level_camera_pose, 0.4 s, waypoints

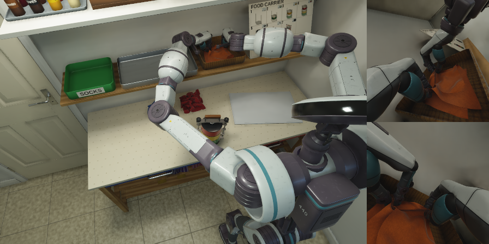R 241 809 1171, -1 90 43, -3 -43 90, 0, tips 22 52 150, 31 71 154, 6 68 152. L 137 811 1140, 33 89 33, -63 47 -63, 0, tips 19 -47 154, 26 -65 155, 6 -63 154. Base. Camera 2036, -2 81 58, 100 2 0
R560702543499590543497457590000t500500500i500500500m500500500 L534703535533589533437547437000t500500500i500500500m500500500 B500500500

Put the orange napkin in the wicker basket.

R559706546499590543497457590000t502517493i499485494m501497499 L533707539532589533437546437000t506471489i502522491m501508496
